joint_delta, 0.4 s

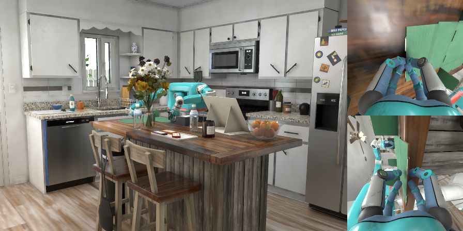R joints 32 58 -46 75 -28 70 -60, 452 -254 933, 1 98 -19, -70 -13 -70, 24, tips 0 -19 123, 19 0 123, 0 19 123, -19 0 123. L joints 55 69 -59 96 -74 68 -16, 466 290 945, 0 -45 -89, 69 -65 32, 3, tips 0 9 123, 6 0 123, 0 -8 123, -6 0 121. Torso joints 489. Base. Camera 2311 2411 1340, -65 -75 -12, -75 66 0

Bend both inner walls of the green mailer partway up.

R501498499512497487506500t500501500i500500500m500499500r500500500 L501497497497498503499497t500495498i496500498m500506498r502500499 B500500500
